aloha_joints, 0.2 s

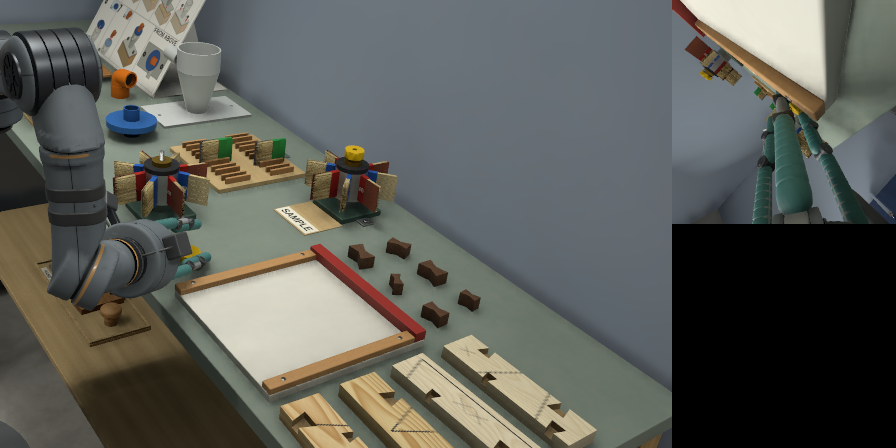R joints 55 33 65 107 28 89 -109, 389 -310 31, 76 55 -35, -28 -20 -94, 45. Torso joints 710. Base. Camera -134 -1292 685, 56 68 -47, 81 -58 12
[0.957, 0.575, 1.128, 1.867, 0.493, 1.550, -1.901, 0.35, 0.710, 0.000, 0.000, 0.000]

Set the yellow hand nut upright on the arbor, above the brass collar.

[0.956, 0.576, 1.124, 1.869, 0.493, 1.548, -1.899, 0.40, 0.710, 0.000, 0.000, 0.000]
